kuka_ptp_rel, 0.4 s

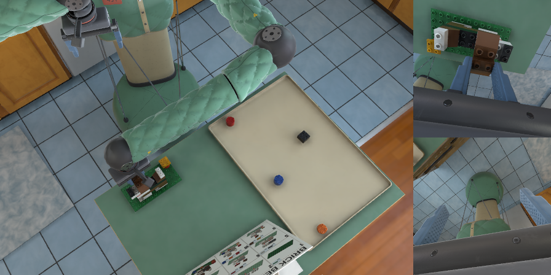R joints 115 40 -75 125 -56 103 -88, 490 -83 450, 0 0 -100, 0 -100 0, 110. L joints 102 19 -103 95 101 -80 96, 769 -80 147, 0 0 -100, 39 -92 -1, 31. Torso joints 662. Camera 1204 79 1335, -40 7 -91, 22 97 -3

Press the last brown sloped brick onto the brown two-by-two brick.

L: PTP_REL {A1 -0.20, A2 -0.04, A3 -0.21, A4 -0.04, A5 -0.20, A6 0.26, A7 0.00}
L: GRIP(0.0)
